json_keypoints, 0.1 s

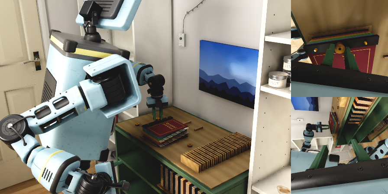R 25 -339 177, 69 65 -32, -3 -42 -91, 60. L 435 179 100, 0 -1 -100, 98 -22 1, 25. Base. Camera -281 -1275 817, 38 86 -34, 91 -42 -4
{"right": {"points": [-58.4, -416.7, 214.8, 26.0, -322.5, 212.8, 23.7, -355.8, 140.3]}, "left": {"points": [434.8, 180.6, 220.0, 457.1, 174.2, 100.2, 413.6, 184.0, 99.9]}, "base": [0.0, 0.0, 0.000]}

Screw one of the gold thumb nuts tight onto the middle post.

{"right": {"points": [-58.4, -416.4, 215.0, 26.1, -322.3, 213.0, 23.7, -355.6, 140.5]}, "left": {"points": [435.3, 181.5, 218.0, 445.1, 178.3, 98.1, 425.6, 182.7, 98.0]}, "base": [0.0, -0.1, 0.000]}
